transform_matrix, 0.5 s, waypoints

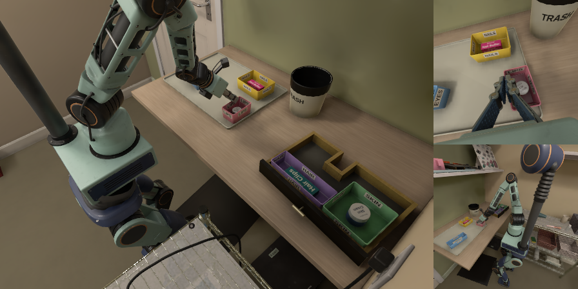R 486 -29 64, 64 -1 -77, 2 -100 3, 2. Base. Camera -81 -650 712, 41 54 -73, 75 -65 -7
matrix: 0.767 0.015 0.641 0.486 0.031 -0.999 -0.014 -0.029 0.641 0.030 -0.767 0.064; gripper: 0.002
base: 0.000 0.000 0.000

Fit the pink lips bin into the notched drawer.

matrix: 0.767 0.005 0.642 0.491 0.027 -0.999 -0.024 -0.034 0.641 0.036 -0.767 0.115; gripper: 0.000
